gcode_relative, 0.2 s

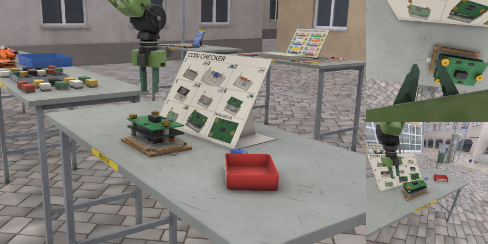R 921 142 996, 0 0 -100, 41 -91 0, 37. Base. Camera 262 -1141 1245, 51 83 -24, 85 -52 0

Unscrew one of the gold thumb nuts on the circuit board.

M100 (base) -0.1 -34.1 -0.1
